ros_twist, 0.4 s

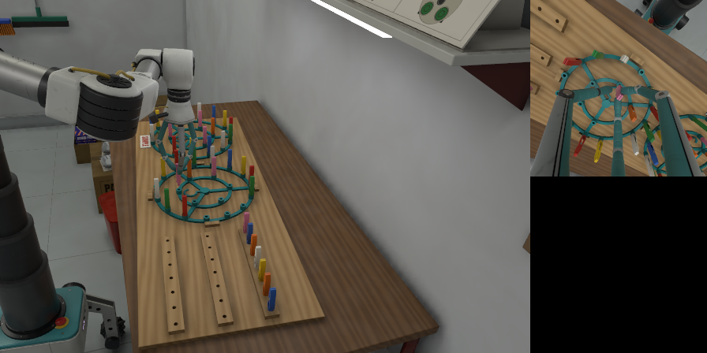R 493 -47 109, -5 -4 -100, -8 100 -3, 16, tips 0 -20 199, 11 5 199, -10 4 198. Base. Camera 436 -1111 769, 24 81 -54, 97 -24 7

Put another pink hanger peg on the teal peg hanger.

twist: {linear: {x: 0.000, y: -0.001, z: -0.036}, angular: {x: 0.00, y: 0.01, z: -0.01}}
gripper: {position: 0.001}
thumb: {thumb_x: 0.000, thumb_y: 0.000, thumb_z: 0.000}
index: {index_x: 0.000, index_y: 0.000, index_z: 0.000}
middle: {middle_x: 0.000, middle_y: 0.000, middle_z: 0.000}
cmd_vel: {linear: {x: 0.000, y: 0.000}, angular: {z: 0.000}}
